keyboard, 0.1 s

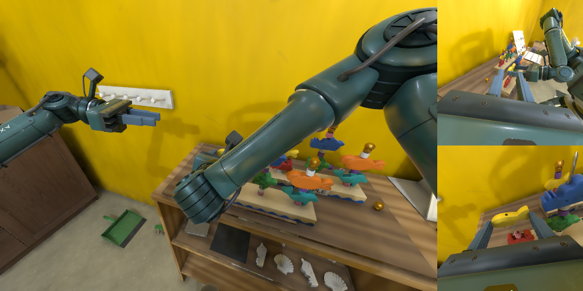R 28 245 336, 28 33 90, 93 13 -33, 78. L -171 137 361, 99 16 4, 4 1 -100, 27. Base. Camera 409, 0 52 86, 100 0 0

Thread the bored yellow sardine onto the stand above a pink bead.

R> f8 x3
